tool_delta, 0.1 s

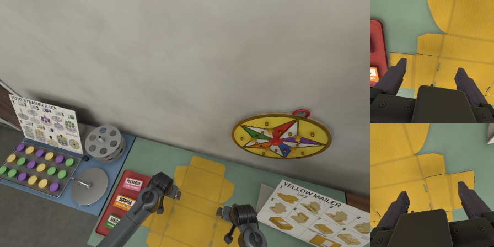R 199 916 40, -4 100 2, 93 4 -35, 94. L -79 916 145, 4 100 -1, 93 -4 -35, 94. Base. Head 21 60. Camera 1041, 0 86 50, 100 0 0

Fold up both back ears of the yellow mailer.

R499500500 L499500500500500500500 B508496513
